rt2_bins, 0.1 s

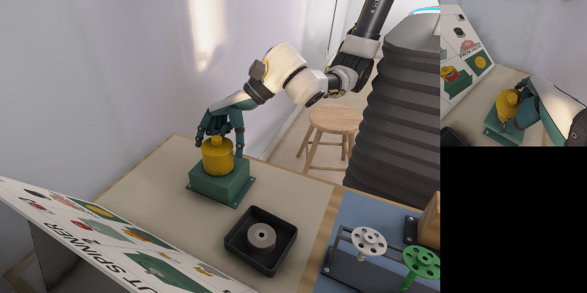R 524 -342 117, 49 12 -87, 25 -97 1, 61, tips 16 -5 124, 15 98 125, 6 43 74, -10 40 65, -21 39 59. Base. Camera 861 -9 486, -57 -55 -61, -65 76 -8

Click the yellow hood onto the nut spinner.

0 126 126 141 128 128 128 93 128 128 128 128 128 128 128 128 129 128 128 128 128 128 128 128 128 128
